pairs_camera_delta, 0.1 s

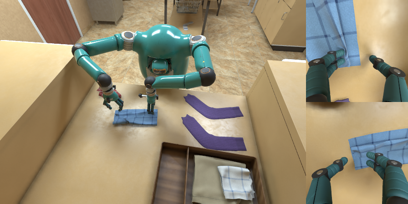R -244 38 1019, 6 64 76, 99 5 -11, 45, tips 0 -31 146, 12 30 147, -12 31 147. L -3 41 1083, 5 64 76, 21 -75 62, 59, tips 0 39 146, 12 -38 147, -12 -38 147. Base. Camera 878, -5 -64 -77

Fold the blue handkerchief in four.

R: position x=+2 y=+4 z=-2 rotation rx=-0.3 ry=-4.6 rz=-5.5 grip=-2 thumb thumb_x=+0 thumb_y=+0 thumb_z=+0 index index_x=+0 index_y=+0 index_z=+0 middle middle_x=+0 middle_y=-1 middle_z=+0 | L: position x=-1 y=-3 z=-4 grip=-2 thumb thumb_x=+0 thumb_y=+0 thumb_z=+0 index index_x=+0 index_y=+1 index_z=+0 middle middle_x=+0 middle_y=+0 middle_z=+0
